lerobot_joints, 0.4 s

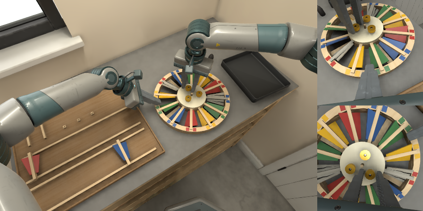R joints 92 25 -95 88 -88 86 106, 659 -105 922, 0 0 -100, 69 72 0, 32. L joints 97 33 -113 92 127 -43 125, 639 40 904, -4 -62 -79, -100 6 0, 0. Torso joints 673. Base. Camera 248 128 1549, 50 -12 -86, -28 -96 -3
{"right_j1.pos": 92.5, "right_j2.pos": 24.8, "right_j3.pos": -94.8, "right_j4.pos": 87.7, "right_j5.pos": -87.6, "right_j6.pos": 86.2, "right_j7.pos": 106.3, "right_grip.pos": 25, "left_j1.pos": 96.5, "left_j2.pos": 33.3, "left_j3.pos": -112.7, "left_j4.pos": 92.3, "left_j5.pos": 127.3, "left_j6.pos": -43.0, "left_j7.pos": 125.2, "left_grip.pos": 0, "t1.pos": 672.9, "forward.pos": 0.0, "left.pos": 0.0, "turn_left.pos": 0.0}

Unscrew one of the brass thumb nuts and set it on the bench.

{"right_j1.pos": 92.5, "right_j2.pos": 24.7, "right_j3.pos": -94.9, "right_j4.pos": 87.6, "right_j5.pos": -87.9, "right_j6.pos": 86.3, "right_j7.pos": 104.5, "right_grip.pos": 0, "left_j1.pos": 96.4, "left_j2.pos": 33.1, "left_j3.pos": -113.0, "left_j4.pos": 92.2, "left_j5.pos": 126.9, "left_j6.pos": -42.8, "left_j7.pos": 125.3, "left_grip.pos": 0, "t1.pos": 672.6, "forward.pos": 0.0, "left.pos": 0.1, "turn_left.pos": 0.0}
